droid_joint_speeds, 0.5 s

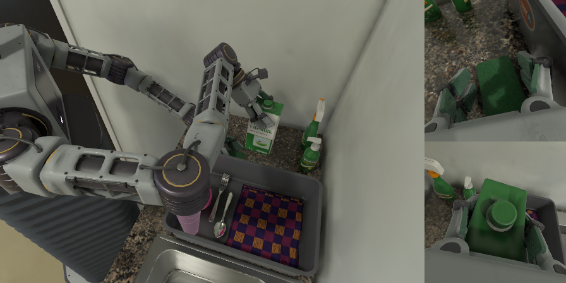R joints 89 41 -86 98 -136 104 99, 688 -279 323, 46 -56 -69, -77 -64 -1, 59. L joints 55 11 -82 76 35 -37 -144, 642 -185 41, 50 -56 -66, -69 -72 9, 82. Torso joints 498. Camera 260 -733 893, 30 58 -76, 89 -45 0

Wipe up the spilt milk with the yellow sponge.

[0.00, 0.00, 0.00, 0.00, 0.00, 0.00, 0.00, 0.56, 0.00, 0.00, 0.00, -0.01, 0.01, 0.00, 0.00, 0.67, 0.000]
